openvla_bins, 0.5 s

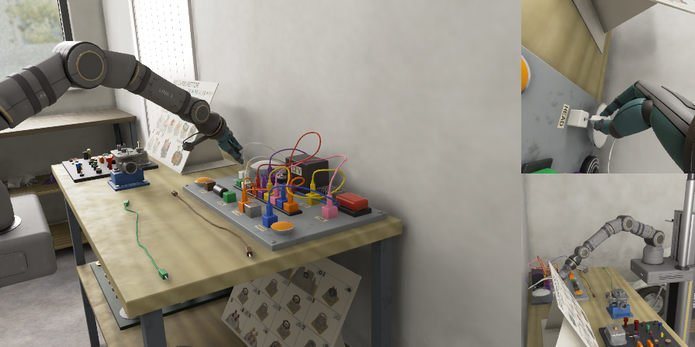R -54 -41 1326, 60 77 23, 7 -34 94, 0, tips 14 30 105, 14 48 106, 5 38 54. Base. Camera 378, -6 -96 -26

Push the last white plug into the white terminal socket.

129 132 129 128 128 128 0 128 128 128 128 128 128 128 128 128 128 128 128
